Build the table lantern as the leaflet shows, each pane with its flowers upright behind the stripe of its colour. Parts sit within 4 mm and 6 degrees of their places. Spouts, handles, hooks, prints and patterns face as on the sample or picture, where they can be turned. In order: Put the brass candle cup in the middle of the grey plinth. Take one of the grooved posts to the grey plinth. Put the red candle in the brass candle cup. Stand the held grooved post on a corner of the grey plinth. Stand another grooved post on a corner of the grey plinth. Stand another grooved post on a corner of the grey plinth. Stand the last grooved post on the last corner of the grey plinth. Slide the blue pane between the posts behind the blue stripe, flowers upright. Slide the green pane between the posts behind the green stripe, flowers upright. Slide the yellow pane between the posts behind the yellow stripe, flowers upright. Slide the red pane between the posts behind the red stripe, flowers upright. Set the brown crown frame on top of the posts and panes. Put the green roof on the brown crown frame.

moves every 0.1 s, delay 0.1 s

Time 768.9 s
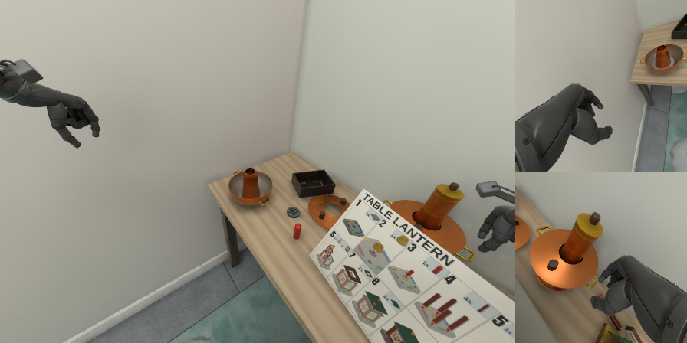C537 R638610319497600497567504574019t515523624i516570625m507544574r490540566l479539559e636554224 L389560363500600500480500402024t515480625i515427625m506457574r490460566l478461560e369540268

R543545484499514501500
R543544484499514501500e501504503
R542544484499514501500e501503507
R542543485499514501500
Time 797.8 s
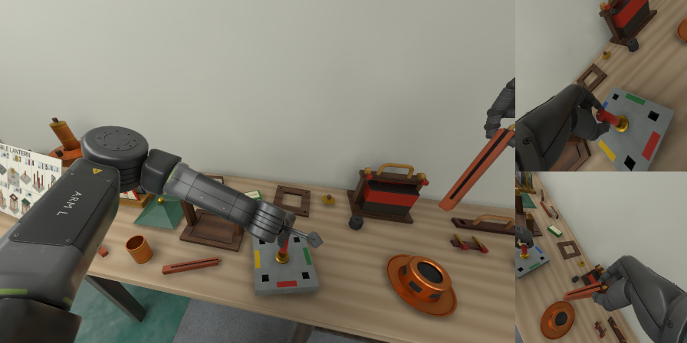C537 R606541327500600500468500595007t515532624i515561626m507546563r490542556l478542551e629537244 L518632336501600499455500411010t515470624i515435625m507455563r490457556l478458551e433553325

hold
R500499499
hold
hold
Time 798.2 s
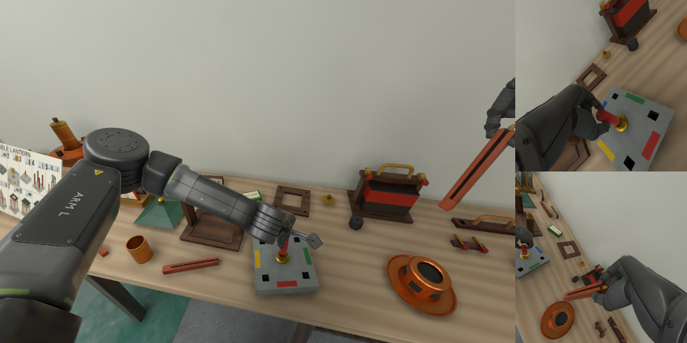C537 R606541327500600500468500595007t515532624i515561626m507546563r490542556l478542551e630537244 L518633336501600499455500411010t515470624i515435625m507455563r490457556l478458551e434553325

L499501499
L499504499
L499506499
Rt501514496i503484494r500501500 L499507499500499500500
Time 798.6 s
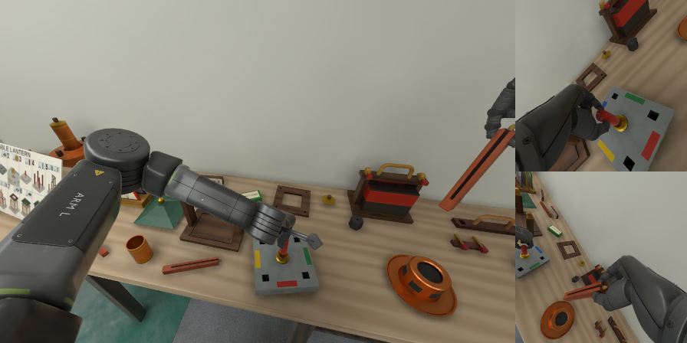C537 R606541327500600500468500595007t515532624i515561626m507546563r490542556l478542551e630538244 L518634336501600499455500411010t515470624i515435625m507455563r490457556l478458551e434554325

L499507499
L499507499
L499505499
L499503499
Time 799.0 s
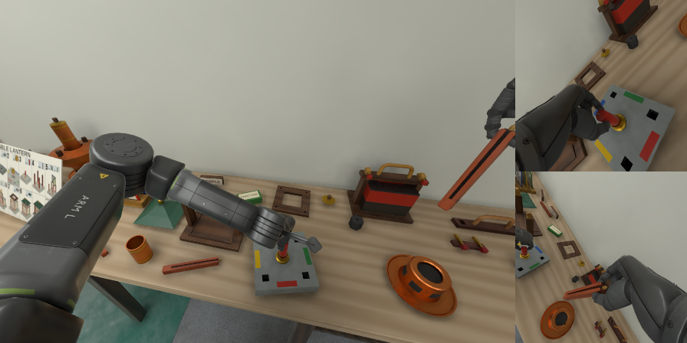C537 R606541327500600500468500595007t515531625i516560625m507546563r490543556l478542551e630537244 L518637336501600499456500410010t515470624i515435625m507455563r490457556l478458551e434556325

hold
hold
L499500499
hold
hold
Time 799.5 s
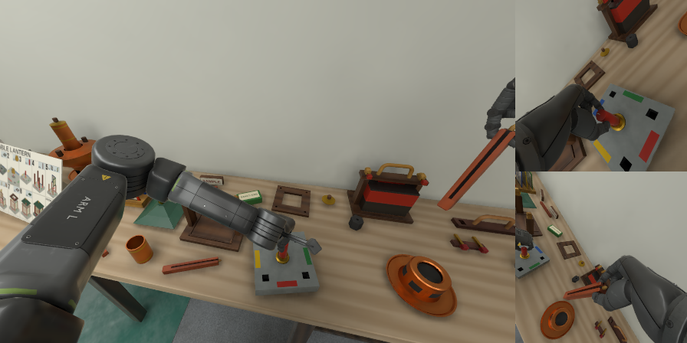C537 R606541327500600500468500595007t515531625i516560625m507546563r490543556l478542551e630538244 L518638336501600499456500410009t515470624i515435625m507455563r490457556l478458551e435557325

hold
L498503499t501485496i502515496r500500501
L498506499t503472489i505528489m500500502l501500501
L498510499t505458478i508540477m500500501e503506500
L499511499t506458477i509541476e504506500
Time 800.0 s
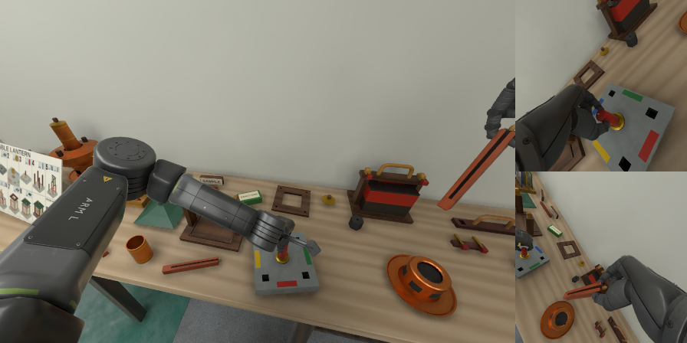C537 R606541327500600500468500595007t515531625i516560625m507546563r490543556l478542551e630538244 L518640336501600499456500410008t515469624i515436625m507456564r490457557l478458552e435558325

L499509499t506457477i509542476m500499499r500500499l500500499e504505500
L499506499e502505500
Le501503500
L498503500
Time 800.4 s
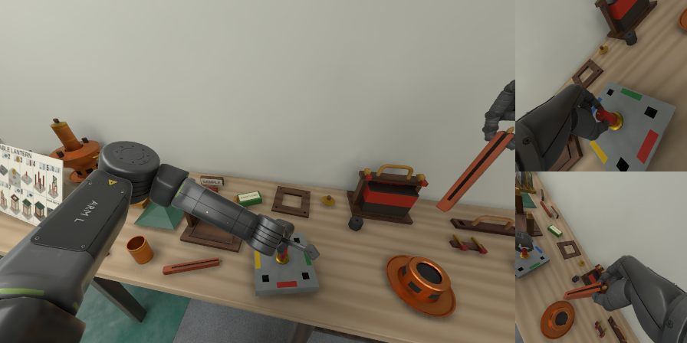C537 R606542328500600500468500595007t515531625i516560625m507546563r490543556l478542551e630538244 L518643336502600499456500410008t515467624i515435625m507455563r490457556l478458551e436560326

Rt503515496i502486495
hold
hold
L498500499
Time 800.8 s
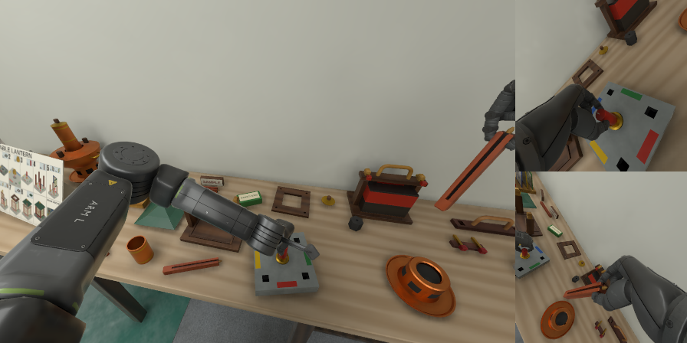C537 R606542328500600500468500595007t516531625i516560625m507546563r490543556l478542551e630538244 L518643336502600499456500410008t515467624i515435625m507455563r490457556l478458551e435560326

L498498499500500500500
hold
hold
L499498499
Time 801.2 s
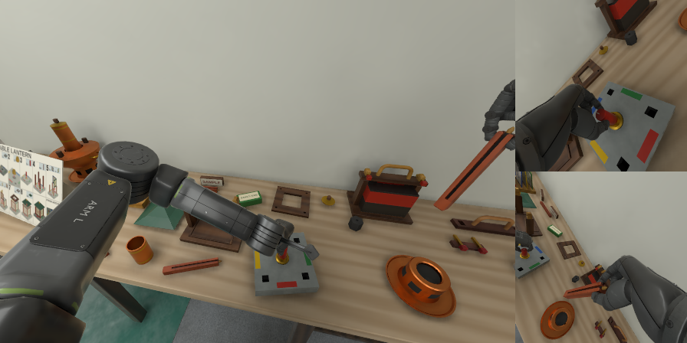C537 R606542328500600500468500595007t516531625i516560625m507546563r490543556l478542551e630538244 L518643336501600499456500410008t515467624i515435625m507455563r490457556l478458551e435560325

Rt501516495
hold
L499498500
R497499499 Lt504468485i507534484
R493499501500498500500 Lt501488497i502513497
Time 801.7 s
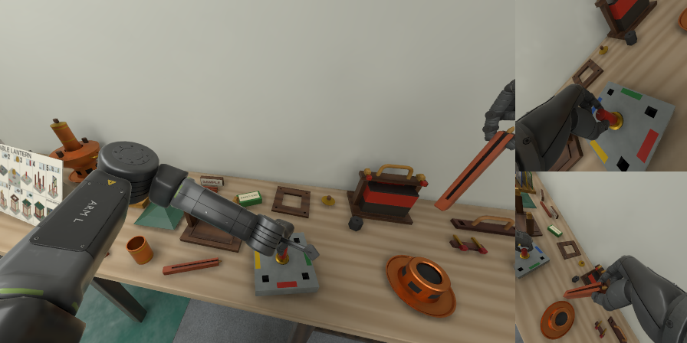C537 R606542327500600500468500595007t516531625i516560625m507546563r490543556l478542551e630538244 L518643336501600499456500410008t515467624i515435625m507455563r490457556l478458551e435560325

R486499503500494499500 Lt500501500i500499500
R475498507501488498500 Li500498500
R465498510501484498500 Lt500501500i500498500
R458499512501481498500 Lt500501500i500498500
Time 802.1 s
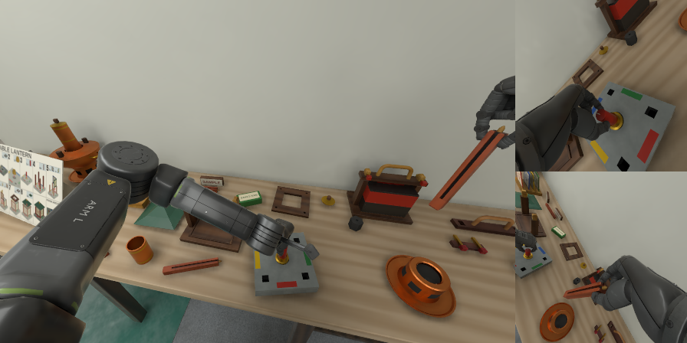C537 R603542328500600500464500593007t516531625i516560625m507546563r490543556l478542551e629538246 L518643336501600499456500410011t515469624i515433625m507455563r490457556l478458551e435560325

R456500513502480498500 Lt500507500i500495500m500501502r500501501l500501501
R455507513502479498500 L499498499t500509500i500494500m500501505r500503503l501502503
R456517513502479498500 L499495499t500507500i500496500m500500506r500502506l500502505
R457531512502480499500e493510518 L499488498i501500500m500500506l500501503
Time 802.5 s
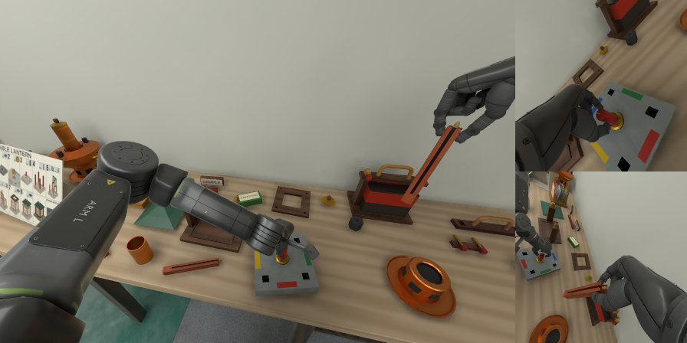C537 R586543334503600503439500579007t516531625i516560625m507546563r490543556l478542551e625537255 L518642336501600499456500410019t515475624i515428625m507456565r490459557l478460552e435560325

R460542511502481499500 L498480499i500502500m500500505r500500503l500500502e496484500
R462549510502482499500 L496473499m500501505r500500502l501500502
R463549510502482499500 L492470500r500500502
R462549511502483499500 L482475501r500500502
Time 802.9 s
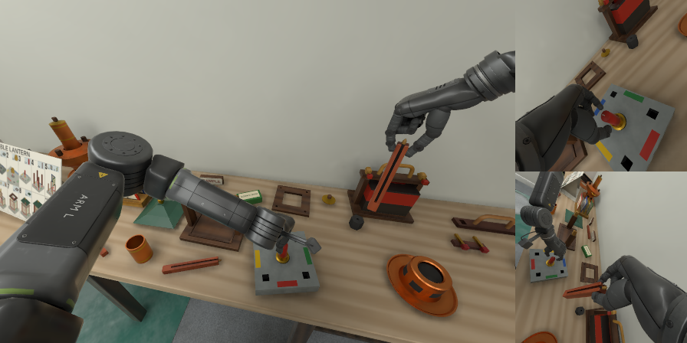C538 R571556339504600506421500561007t516531625i516560625m507546563r490543556l478542551e623540262 L518635335502600499456500410022t515478624i515428625m507456572r490460562l478461556e434554325

R462550511502483499500e490519521 L470483502500501500500r500500502l500500502
R462550511503483499500e488519522 L459491502500502500500r500500502
R463550511503482499500e487521522 L451496503l500500502
R464550510503483500500t500515495e484524523 L448500502500502500500r500500501
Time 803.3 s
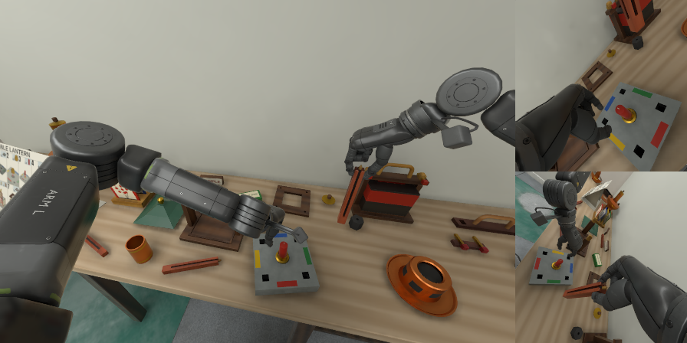C538 R559574343504600509410500544007t516531625i516560625m507546563r490543556l478542551e619548270 L510628336502600500455500411021t515478624i515428625m507456574r490460565l479461558e423549322

R464550510502483500500 L448500502500502500500
R464550510502483500500 L448500503500502501500
R465549510503483500500 L448501503500502501500
R469544509503485500500 L444503504500502501500
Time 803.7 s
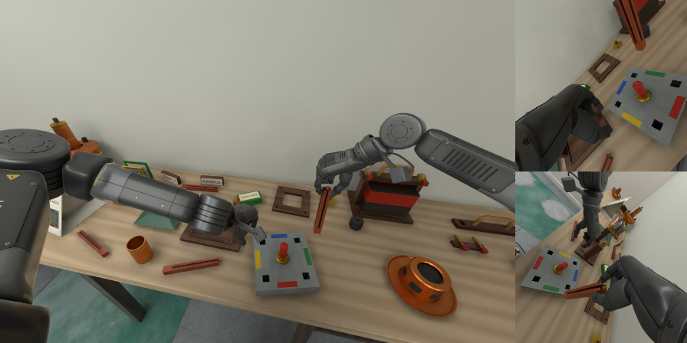C537 R545594348502599513402499522007t515531625i516560625m507546563r490543556l478542551e612559279 L491628338502600500453501412021t515478624i515428625m507456574r490460566l479461559e403549314

R476534507502488500500 L442504503500502500500e449512457
R486520504501493500500 L443505503500502501500e451517454
R494508501501497500500 L449504502
L465502502
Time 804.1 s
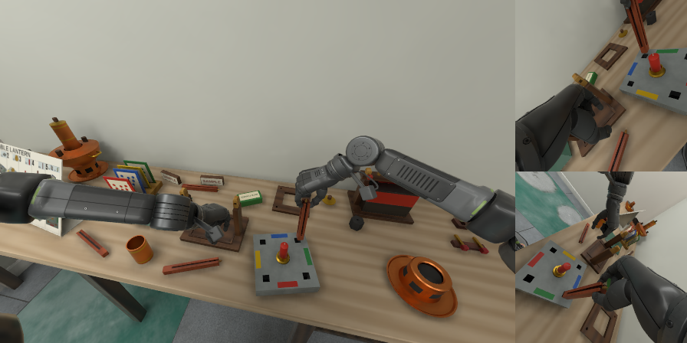C538 R534611351500599515400499502007t515531624i516560625m507546563r490543556l478542551e605567285 L468630339501600500450500413021t515478624i515428625m507456574r490460566l479461559e384552298

L481501501501501500500
L494500500
L497500500
hold
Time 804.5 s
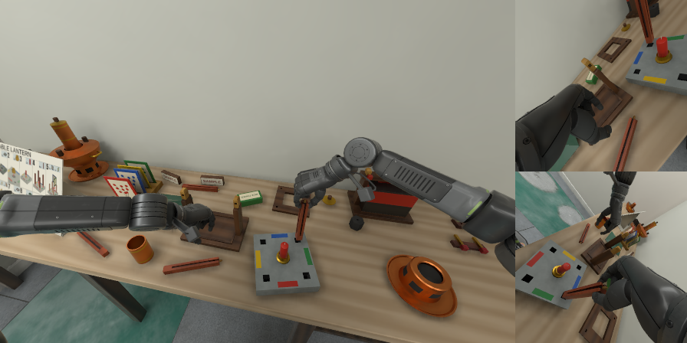C537 R533611352499599516400499502007t515531624i516560625m507546563r490543556l478542551e605567286 L458631340501600500449501414021t515478624i515428625m507456574r490460566l479461559e377555289

hold
hold
hold
hold
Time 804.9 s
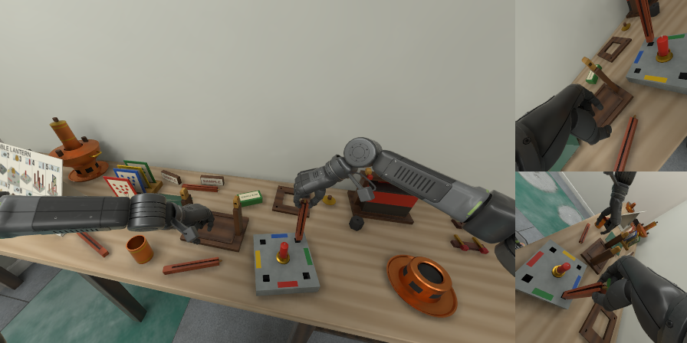C537 R533611352499599516400499502007t515531624i516560625m507546563r490543556l478542551e605567286 L457631340501600500449501414021t515478624i515428625m507456574r490460566l479461559e377555289

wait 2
R502499499 L503499498
R503499498
hold
Rt502515495
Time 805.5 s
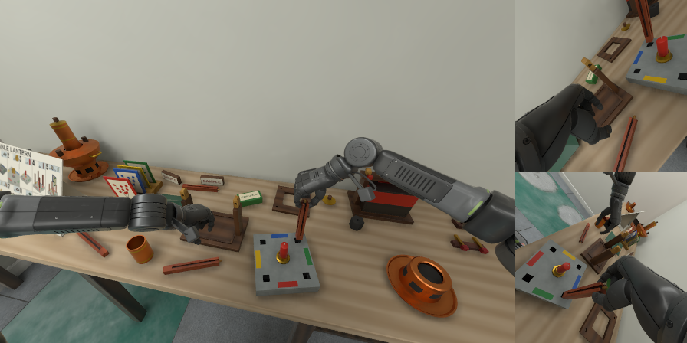C537 R534611352499599516400499502007t515531624i516560625m507546563r490543556l478542551e605567285 L458631340501600500449501414021t515478624i515428625m507456574r490460566l479461559e377555289

hold
hold
R499502500
R499504500500501500500e499499501
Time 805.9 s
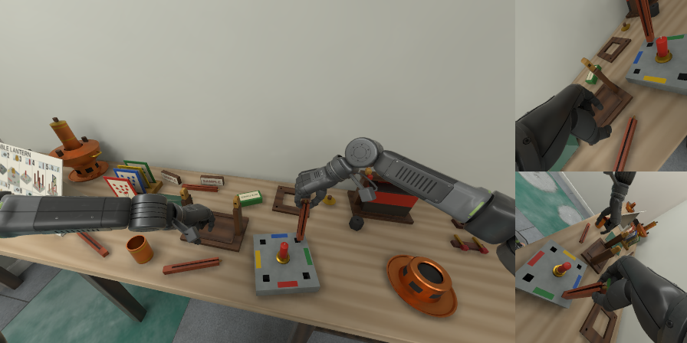C537 R534611352499599516400499502007t516531624i516560625m507546563r490543556l478542551e605567285 L458631340501600500449501414021t515478624i515428625m507456574r490460566l479461559e377555289

R499506500500502500500
R499504499
R499503499500502500500
hold
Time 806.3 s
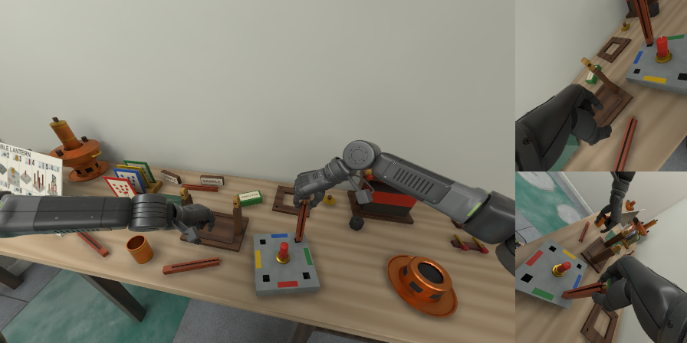C537 R533613352500599516400499504007t516531624i516560625m507546563r490543556l478542551e605567285 L458631340501600500449501414021t515478624i515428625m507456574r490460566l479461559e377555289

hold
hold
hold
hold
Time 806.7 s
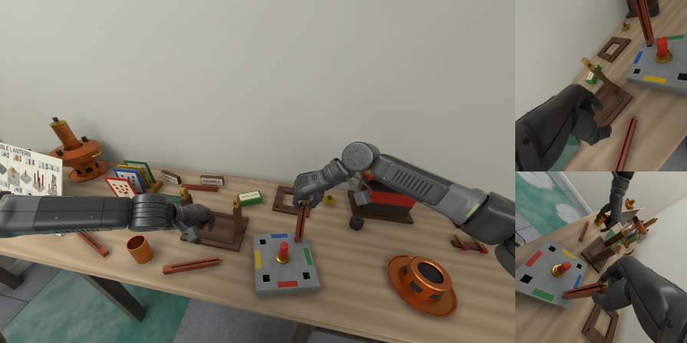C537 R533614352500599516400499505007t516531624i516560625m507546563r490543556l478542551e605567285 L458631340501600500449501414021t515478624i515428625m507456574r490460566l479461559e377555289

R502499499501499501500
hold
R502499499501499501500
hold
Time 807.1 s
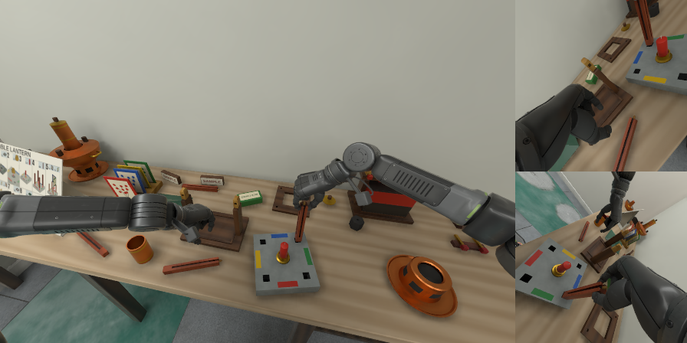C537 R533614352499599517400498504007t516531624i516560625m507546563r490543556l478542551e605568285 L458631340501600500449501414021t515478624i515428625m507456574r490460566l479461559e377555289

hold
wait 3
R501499499
R501499499500499500500
R500500499
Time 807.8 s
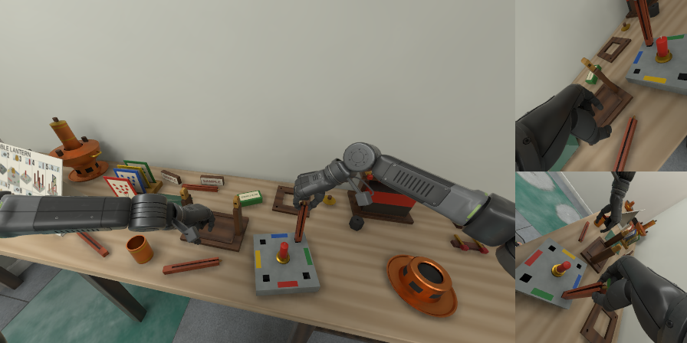C537 R533614352499599517400498504007t516531624i516560625m507546563r490543556l478542551e605568285 L458631340501600500449501414021t515478624i515428625m507456574r490460566l479461559e377555289

R500501498
R500503498
R501505498
R501504499
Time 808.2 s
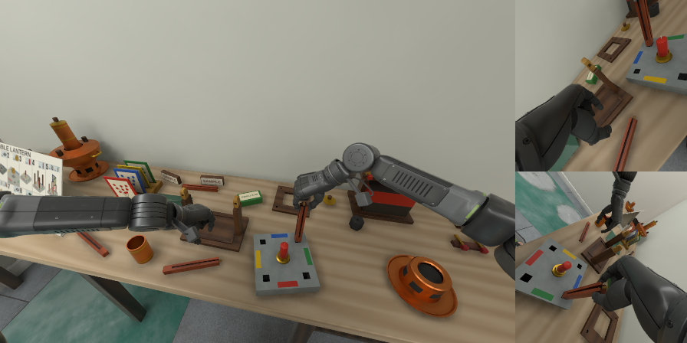C537 R533614352499599517400498503007t516531624i516560625m507546563r490543556l478542551e605568285 L458631340501600500449501414021t515478624i515428625m507456574r490460566l479461559e377555289

R501502499
R501501499
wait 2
R502504499t503520494i503482493m500499500
R503508498t504533486i506469485m500499501r500499501l500500501
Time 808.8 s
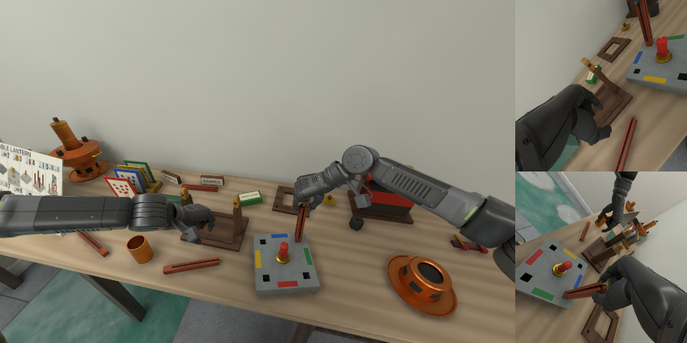C537 R533616352499599517400498503007t516531624i516560625m507546563r490543556l478542551e605569285 L458631340501600500449501414021t515478624i515428625m507456574r490460566l479461559e377555289

R503512498500501500500t506544476i509459474
R503517498
R503521498t507543476m500500499r500501499l500500499
R504524498t506542476i509458473
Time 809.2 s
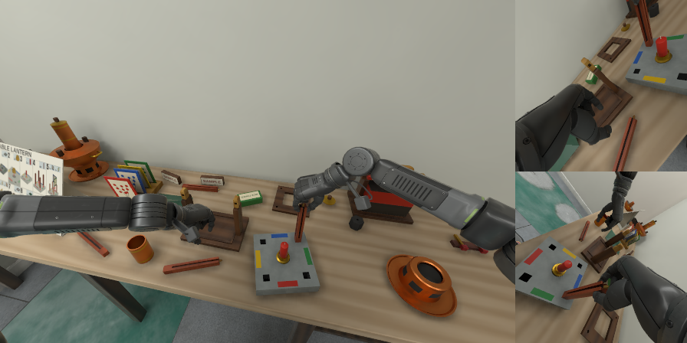C537 R533616353498598518400497504004t515533624i516560625m507545564r490542557l478542552e605570285 L458631340501600501449501414021t515478624i515428625m507456574r490460566l479461559e377555290

R504523499t507540477i510456473
R505521499
Rt507534480
hold
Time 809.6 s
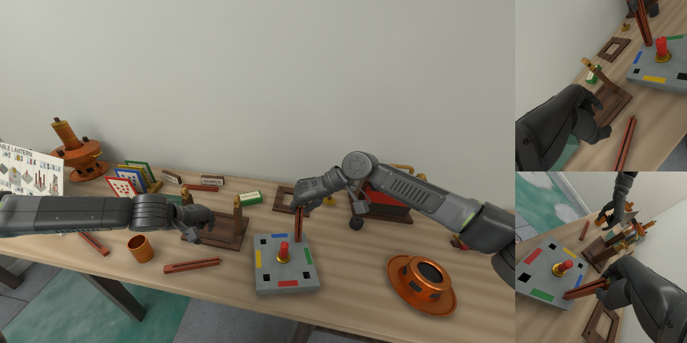C537 R533619353497598519400496504000t514542621i514569625m507545563r490543556l478542551e606572285 L458631341501600501449501414021t515478624i515428625m507456574r490460566l479461559e378555290

hold
R504513499
R503509499499500498500
R502504499499500499500
R501500500500500500500e501496500
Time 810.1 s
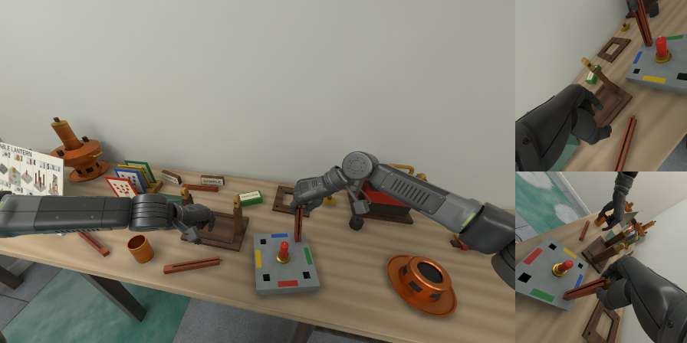C537 R533619353497598518400496504000t514542621i514569625m507545563r490543556l478542551e606572285 L458631340501600501449501414021t515478624i515428625m507456574r490460566l479461559e378555290

hold
R501500499
hold
hold
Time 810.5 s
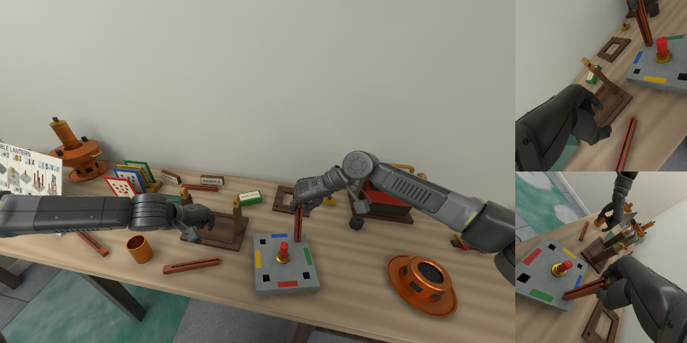C537 R533618352496598518400495504000t514542621i515569625m507545563r490543556l478542551e606571284 L458631340501600500449501414021t515478624i515428625m507456574r490460566l479461559e377555289

R504501498
R508502498
R511505497
R513507497
R511512497
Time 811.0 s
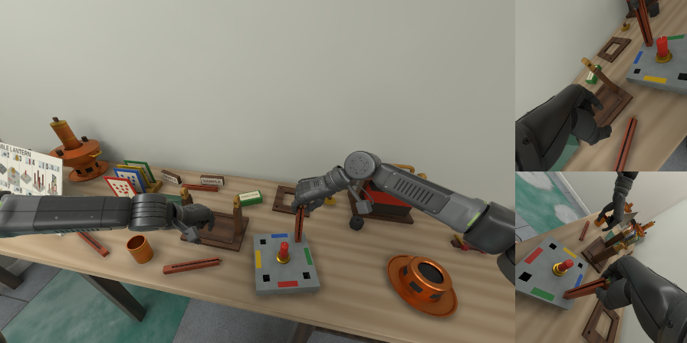C537 R534618352496598519400495503000t514542621i514569625m507545563r490543556l478542551e607571284 L458631340501600500449501414021t515478624i515428625m507456574r490460566l479461559e377555289

R508517497
R506519498
R505521498
R505521499
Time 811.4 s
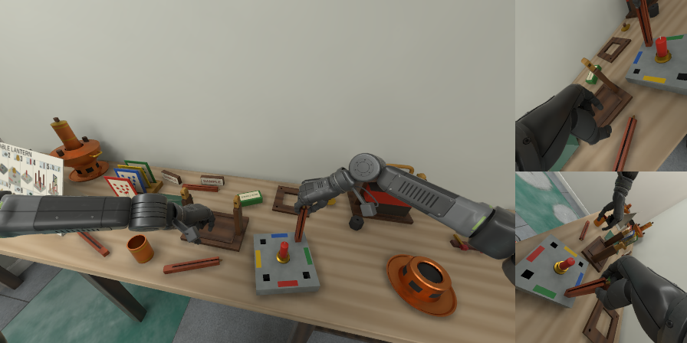C537 R536619352495598520400494504000t514542621i515569625m507545563r490543556l478542551e608572283 L458631341501600501449501414021t515478624i515428625m507456574r490460566l479461559e377555290

hold
hold
hold
hold
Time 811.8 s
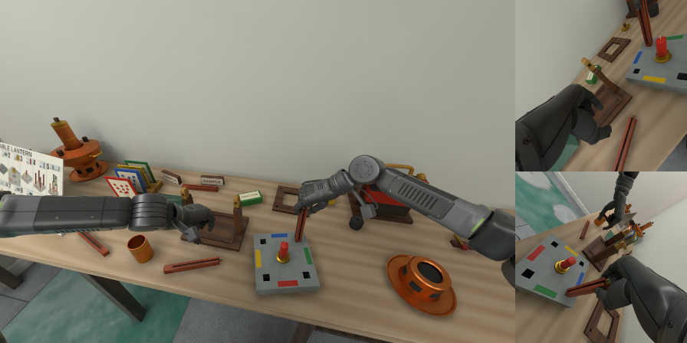C537 R536620352495598520400494504000t514542621i515569625m507545563r490543556l478542551e608573283 L458631340501600501449501414021t515478624i515428625m507456574r490460566l479461559e377555290

R505519499
R506523499
R506526499
R505527499
R505524499
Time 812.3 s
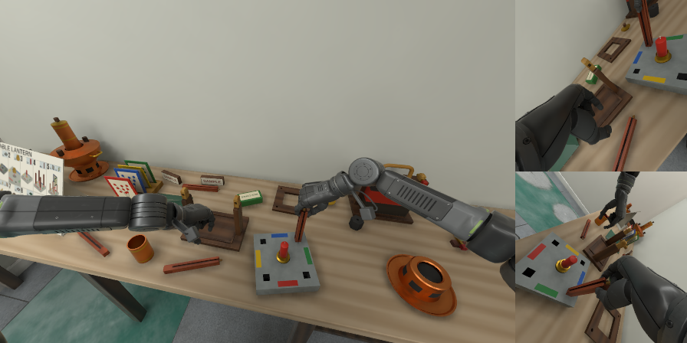C537 R537622353494598520400494504000t514542621i514569625m507545563r490543556l478542551e608574283 L458631341501600501449501414021t515478624i515428625m507456574r490460566l479461559e377555290

R505521498
R505520498
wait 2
R504516499
R503511499499500498500
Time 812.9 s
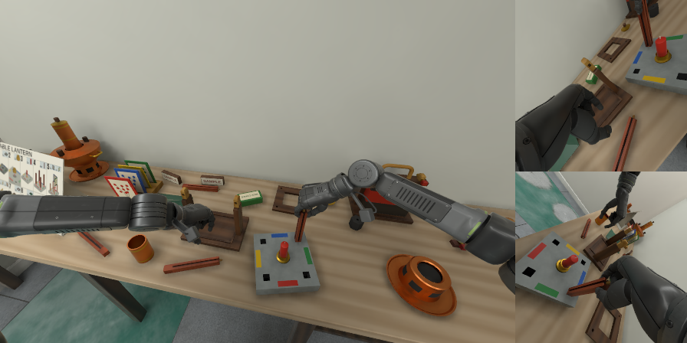C537 R537623353494598520400493504000t514542621i514569625m507545563r490543556l478542551e608575283 L458631341501600501449501414021t515478624i515428625m507456574r490460566l479461559e377555290

R502506499
R501501499500500499500
R501499499
hold
